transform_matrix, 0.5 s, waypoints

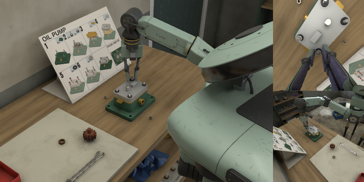R 726 -171 112, 0 0 -100, 63 78 0, 20. Base. Camera -154 598 848, 61 -55 -57, -67 -75 1
matrix: -0.780 0.626 -0.002 0.726 0.626 0.780 0.002 -0.171 0.002 0.000 -1.000 0.112; gripper: 0.020
base: 0.000 0.000 0.000

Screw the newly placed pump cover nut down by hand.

matrix: -0.779 0.627 -0.002 0.726 0.627 0.779 0.001 -0.172 0.002 0.000 -1.000 0.113; gripper: 0.000
